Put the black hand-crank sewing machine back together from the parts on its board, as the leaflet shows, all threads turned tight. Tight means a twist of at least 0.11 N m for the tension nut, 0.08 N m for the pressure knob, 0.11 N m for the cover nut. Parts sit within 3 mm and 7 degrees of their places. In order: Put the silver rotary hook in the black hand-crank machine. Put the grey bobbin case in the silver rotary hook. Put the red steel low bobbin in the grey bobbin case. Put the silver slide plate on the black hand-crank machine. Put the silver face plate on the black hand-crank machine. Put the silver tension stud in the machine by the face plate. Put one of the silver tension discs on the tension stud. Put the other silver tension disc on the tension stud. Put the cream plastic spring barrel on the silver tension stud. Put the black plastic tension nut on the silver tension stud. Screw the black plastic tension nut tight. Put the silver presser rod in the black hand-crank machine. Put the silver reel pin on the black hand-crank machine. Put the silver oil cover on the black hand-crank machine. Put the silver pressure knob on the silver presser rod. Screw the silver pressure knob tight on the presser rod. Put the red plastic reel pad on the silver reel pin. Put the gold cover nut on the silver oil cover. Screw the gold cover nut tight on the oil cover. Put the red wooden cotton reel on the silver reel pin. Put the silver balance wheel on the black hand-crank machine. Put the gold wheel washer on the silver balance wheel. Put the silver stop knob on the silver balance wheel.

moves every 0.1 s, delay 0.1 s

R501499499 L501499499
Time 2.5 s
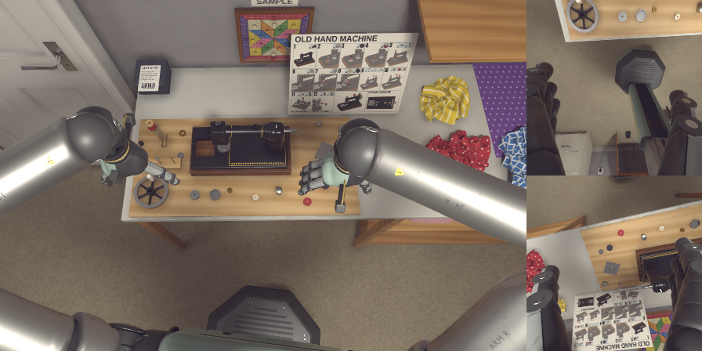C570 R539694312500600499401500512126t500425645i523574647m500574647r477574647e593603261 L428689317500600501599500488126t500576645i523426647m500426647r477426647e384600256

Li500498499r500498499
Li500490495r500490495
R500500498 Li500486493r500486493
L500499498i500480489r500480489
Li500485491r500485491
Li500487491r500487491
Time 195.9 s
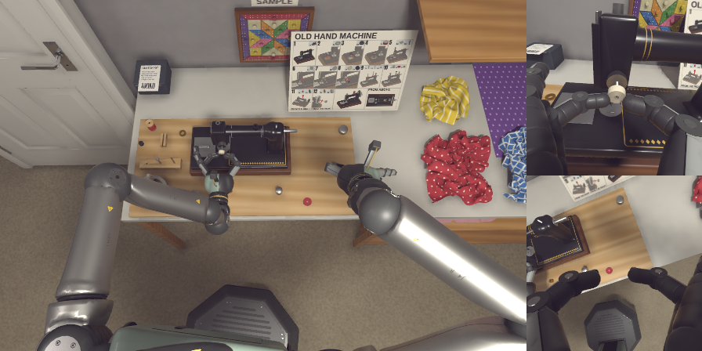C570 R552706326508583555596508474028t500476629i523599633m500522631r477601631e602642239 L463763365500506600600501500012t500518629i523422645m500488631r477415642e408691312

L499499498499500500500
L499499497
L499499497497499500500
L499499498495498500500
L499499499493498500500
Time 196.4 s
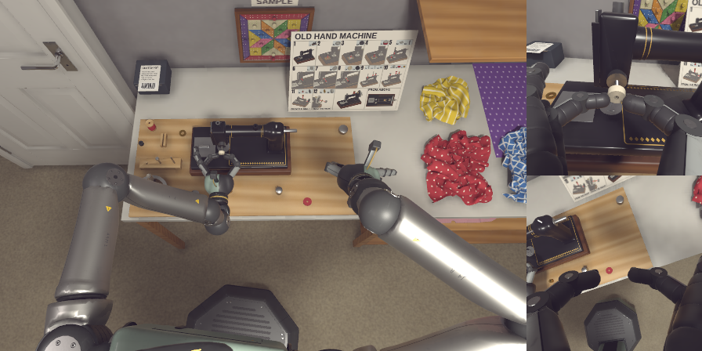C570 R552706326508583555596509474028t500476629i523599633m500522631r477601631e602642239 L463763364499509600600501501012t500518629i523422645m500488631r477415642e407691312

L499499499494498500500
L499499499496499500500
L499499500
L500499501
L500499502
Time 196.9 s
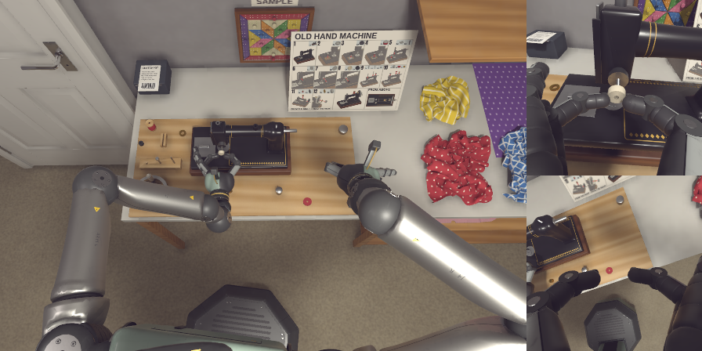C570 R552706326508583555596508474028t500476629i523599633m500522631r477601631e602642239 L462763364496518598600502503012t500518629i523422645m500488631r477415642e401693311

hold
L499499502
L499499504
L499499499
hold
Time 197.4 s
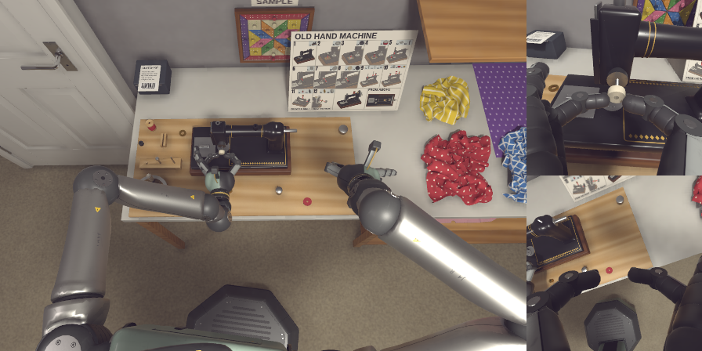C570 R552706326508583555596508474028t500476629i523599633m500522631r477601631e602642239 L463763365497518598600502503012t500518629i523422645m500488631r477415642e401693311

hold
hold
hold
hold
L499499497
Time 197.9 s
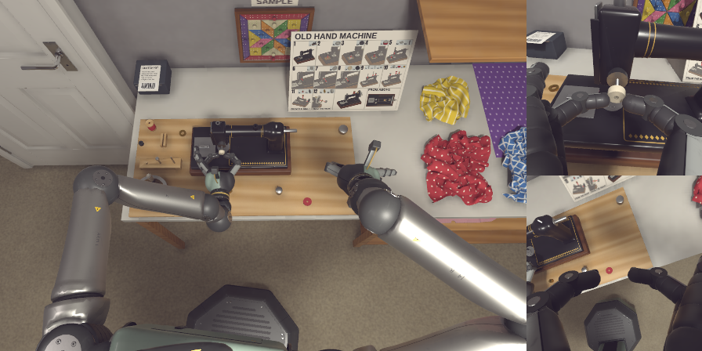C570 R552706326508583555596508474028t500476629i523599633m500522631r477601631e602642239 L463763365497518598600502503012t500518629i523422645m500488631r477415642e401693311

L499499495
L499499493501500500500
L499500493503500500500
L499501493507501499500
L499501494510501499500
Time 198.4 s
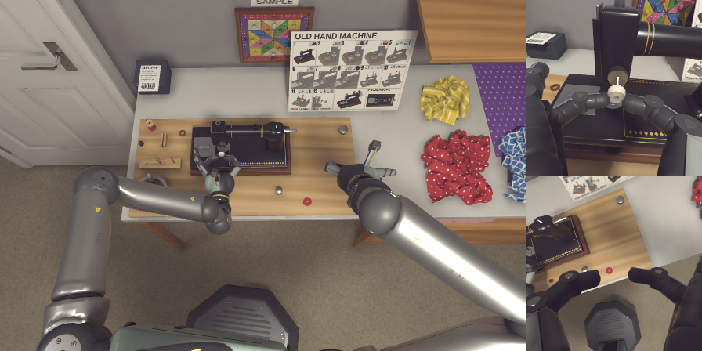C570 R552706326508583555596508474028t500476629i523599633m500522631r477601631e602642239 L463763363497516599600502503012t500518629i523422645m500488631r477415642e401694311

L499500494513500500500
L499501493513500500500
L499501493511501500500
L499500495508501500500
hold
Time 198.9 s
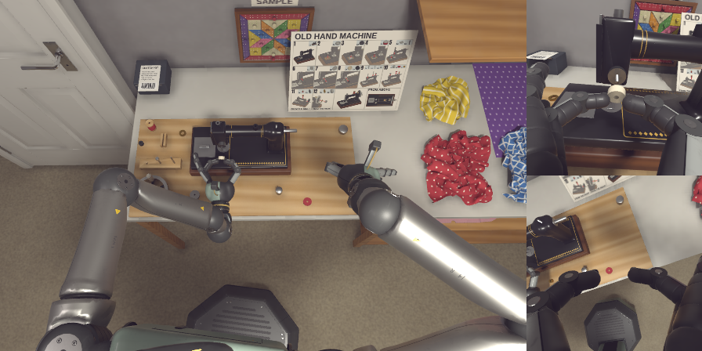C570 R552706326508583555596508474028t500476629i523599633m500522631r477601631e602642239 L463763360498495600600500502012t500518629i523422645m500488631r477415642e412697311

hold
hold
L499499500498499500500
L499499502495499500500
L498498503491499500500
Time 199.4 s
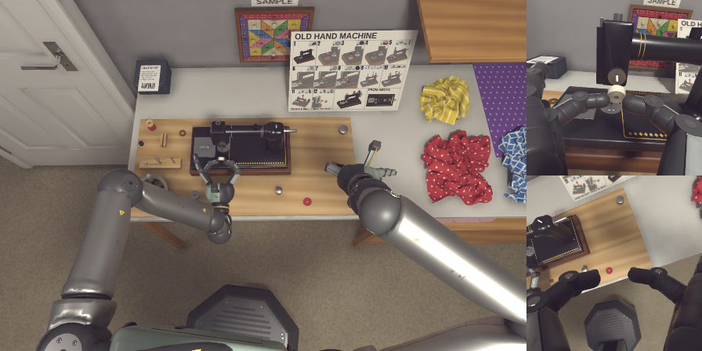C570 R552706326508583555596508474028t500476629i523599633m500522631r477601631e602642239 L463763360498493600600500502012t500518629i523422645m500488631r477415642e413697311

L499497504488499500500
L499497505488499500500
L499497505488499500500
L500497504490499500500
L499498504492499499500
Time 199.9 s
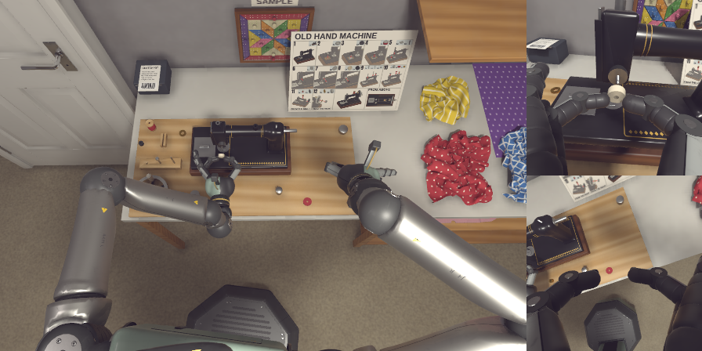C570 R552706326508583555596509474028t500476629i523599633m500522631r477601631e602642239 L463763362496513599600501504012t500518629i523422645m500488631r477415642e403695311

L499498503
L499498503498500500500
L500499503
hold
L499499502
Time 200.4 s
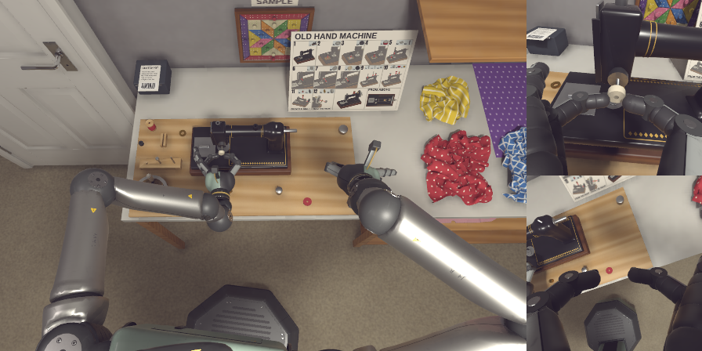C570 R552706326508583555596509474028t500476629i523599633m500522631r477601631e602642239 L463763364495521598600502505012t500518629i523422645m500488631r477415642e399695310

L499499502
L499499502
L499499499
hold
hold
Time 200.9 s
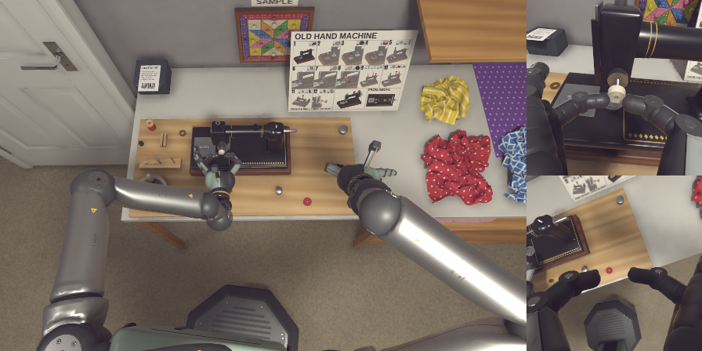C570 R552706326508583555596508474028t500476629i523599633m500522631r477601631e602642239 L463763365495521598600501505012t500518629i523422645m500488631r477415642e399695310

hold
hold
hold
hold
L499499498
L499499497500499500500
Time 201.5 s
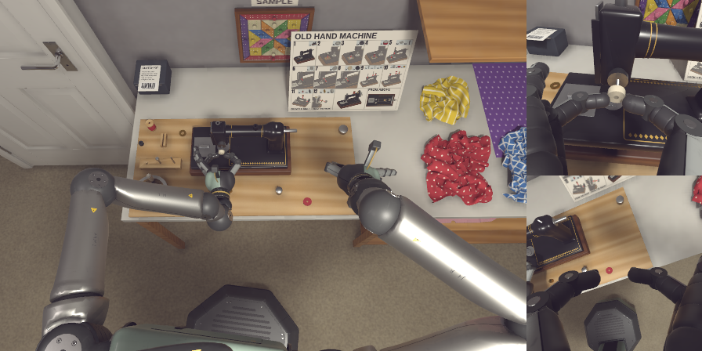C570 R552706326508583555596508474028t500476629i523599633m500522631r477601631e602642239 L463763365495521598600501505012t500518629i523422645m500488631r477415642e399695310

L500498498499499500500
L500498500
L499499501
L499499501
L499499501
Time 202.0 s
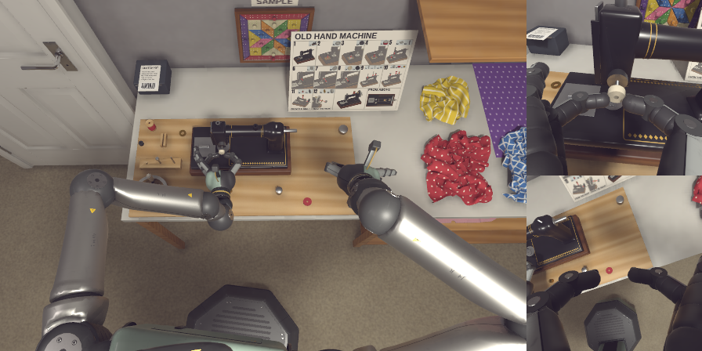C570 R552706326508583555596508474028t500476629i523599633m500522631r477601631e602642239 L463763365494522597600502505012t500518629i523422645m500488631r477415642e398696310

L499499502
L499499502
L499499503
L499499504
L499499504
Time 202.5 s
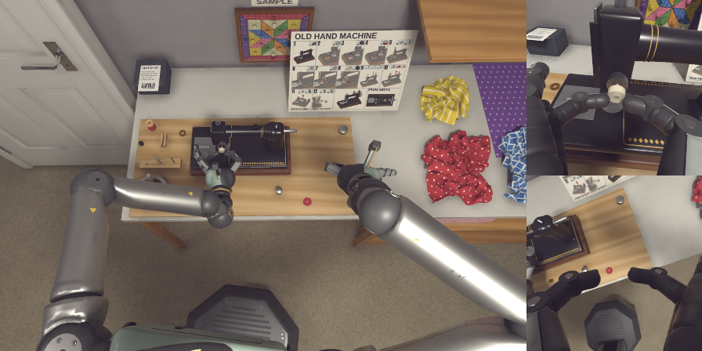C570 R552706326508583555596508474028t500476629i523599633m500522631r477601631e602642239 L463763367494522597600502505012t500518629i523422645m500488631r477415642e399695310

L499499504
L499498503
L499498502
L499499502
hold
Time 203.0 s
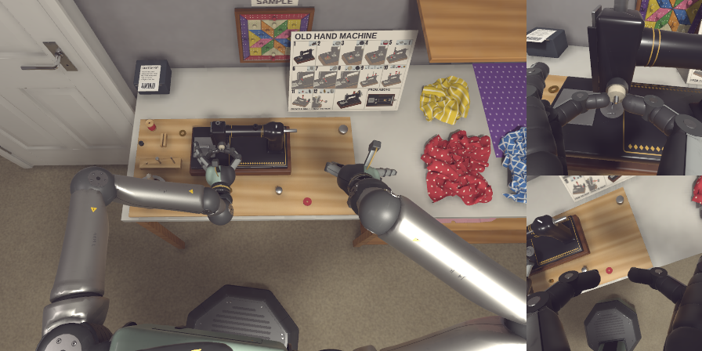C570 R552706326508583555596508474028t500476629i523599633m500522631r477601631e602642239 L463762369494522597600502505012t500518629i523422645m500488631r477415642e399694311

L499499502
L499499503
L499499499
hold
hold
hold
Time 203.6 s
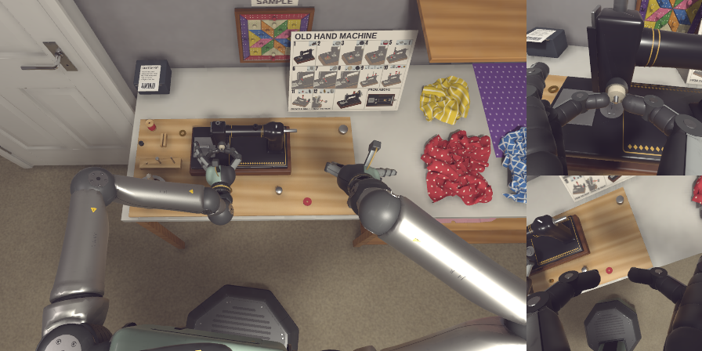C570 R552706326508583555596508474028t500476629i523599633m500522631r477601631e602642239 L463762369494522597600502505012t500518629i523422645m500488631r477415642e399694311

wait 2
Lt500497498m500506497r500499499
Lt500499499m500502499r500499500
Lt500501500m500499500r500499500
hold
Lt500501500m500498500r500501501
Lt500502500m500498500
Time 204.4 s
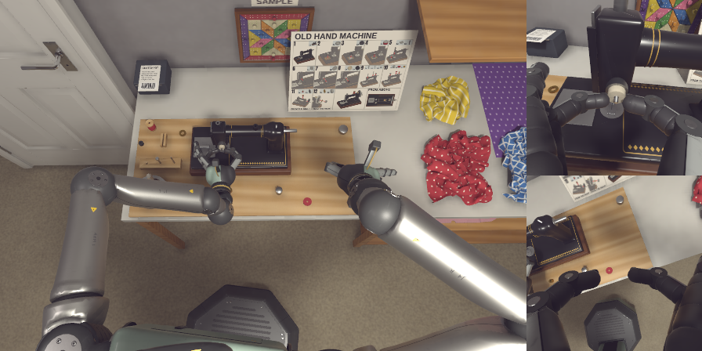C570 R552706326508583555596508474028t500476629i523599633m500522631r477601631e602642239 L463762369494522597600502505013t500518628i523422645m500487631r477415642e399694311

Lt500504500m500496500
Li500494497m500495500r500496497
Lt500502500i500486492r500490493
Li500486492m500497500r500491494
L499500498t500499501i500487492r500490493
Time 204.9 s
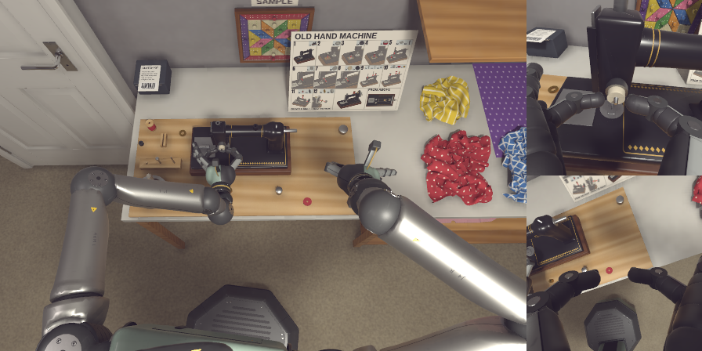C570 R552706326508583555596508474028t500476629i523599633m500522631r477601631e602642239 L463762369494522597600502505022t500522628i523412639m500482631r477408638e399694311

L499499492i500489492r500492494
L499499484i500491493
L499499482i500493494r500496496
L499499484i500495496r500496496
L500499490
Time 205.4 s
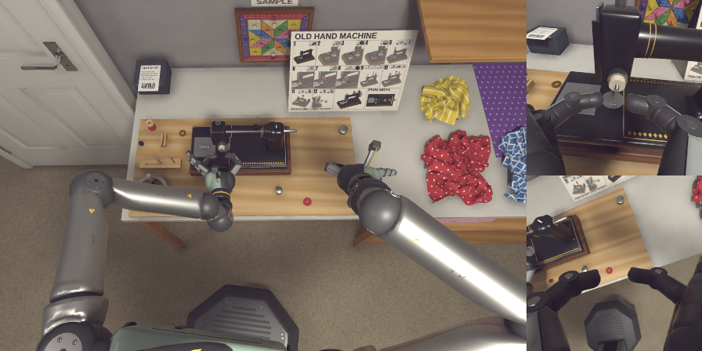C570 R552706326508583555596508474028t500476629i523599633m500522631r477601631e602642239 L463762363494522597600501505022t500521629i523400631m500481631r477402633e397696310

Lr500498498
hold
hold
Lr500494495
L497499498t500502500m500499500
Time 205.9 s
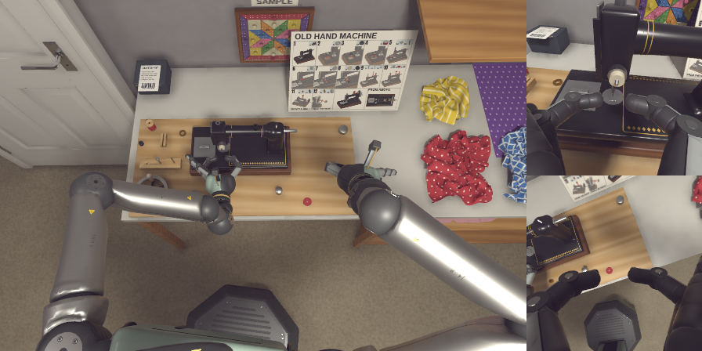C570 R552706326508583555596509474028t500476629i523599633m500522631r477601631e602642239 L463762362494522597600502505022t500521629i523397629m500481631r477403634e397698309

L487499498496499498500r500494494
L475499499491499497500r500497497
L461499501486500495500m500499500
L452499504483501495500r500497497
L446498508480502495500e444463480
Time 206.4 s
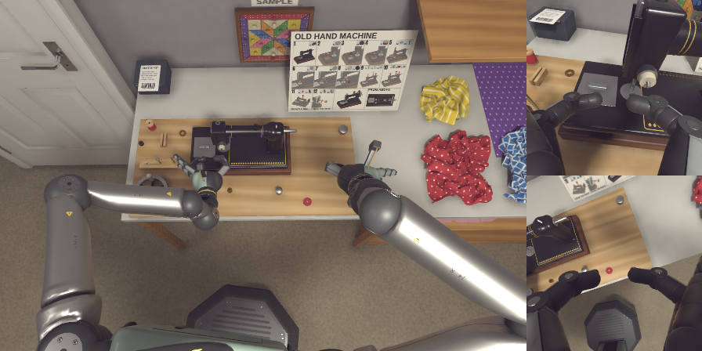C570 R552706326507583555596509474028t500476629i523599633m500522631r477601631e602642239 L450763362495537593600497506025t500522629i523397629m500480631r477400631e384695307

L444497511479502496500
L441493514479501496500
L443490513479499495500
L443487510478496494500
L442486507478494493500
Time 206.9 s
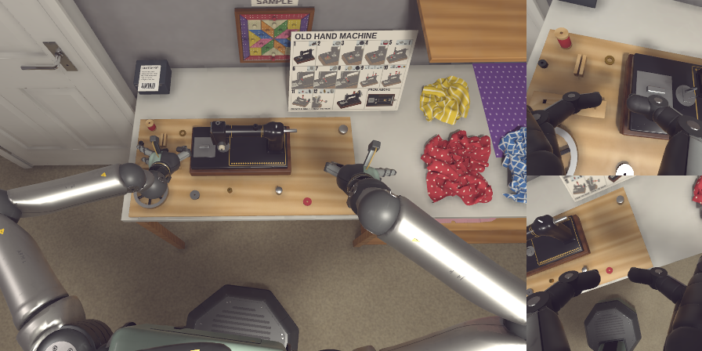C570 R552706326508583555596508474028t500476629i523599633m500522631r477601631e602642239 L420761368500569572599491508025t500522629i523397629m500479631r477400631e356678293

L443486505479492493500
L442488505479491493500e490486488
L443491505479490494500
L444494505479490496500
L446498504479490497500
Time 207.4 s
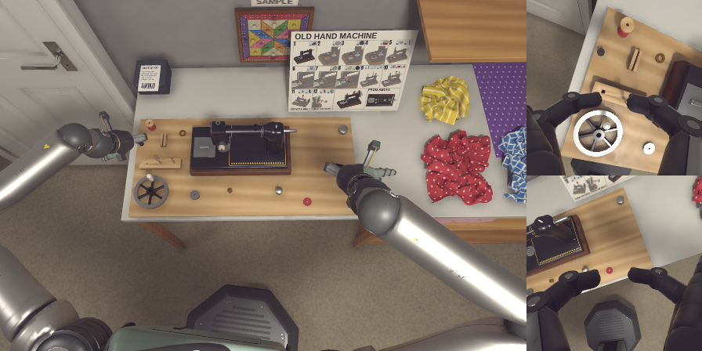C570 R552706326508583555596508474028t500476629i523599633m500522631r477601631e602642239 L388755371501591540595486529025t500522629i523397629m500479631r477400631e346671283

L447501502479489498500
L452502497481490500500
L460500494483492500500
L471498492487494500500e528494522
L482497492492496501500e521492515
